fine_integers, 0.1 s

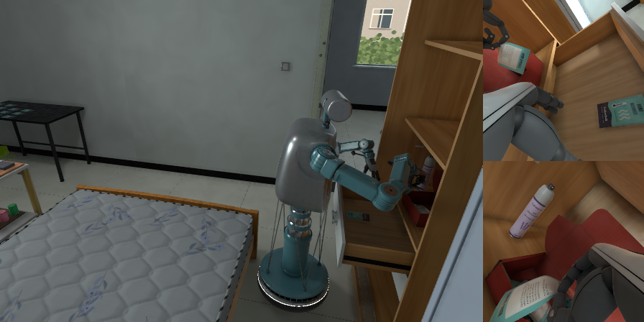R 565 -27 320, 18 9 -98, 86 48 20, 0, tips 18 32 106, 20 46 106, 6 45 63. L 390 214 202, 0 0 -100, -47 88 0, 96, tips 15 12 123, 21 -106 124, 4 -106 125. Base. Camera -20 -1565 1118, -19 88 -44, 98 22 1
56523,-2744,31982,15342,26048,2639,0,1758,3170,10604,2019,4557,10568,645,4513,6269,38988,21396,20163,7559,-30447,33,9600,1513,1194,12311,2122,-10563,12425,407,-10616,12530,0,0,0

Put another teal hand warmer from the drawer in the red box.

61416,-2513,31985,17226,24608,2578,0,1724,3225,10500,2109,4303,10389,642,4515,6259,38984,21405,20179,7556,-30445,46,9600,1512,1194,12311,2123,-10562,12426,407,-10615,12531,10,14,1
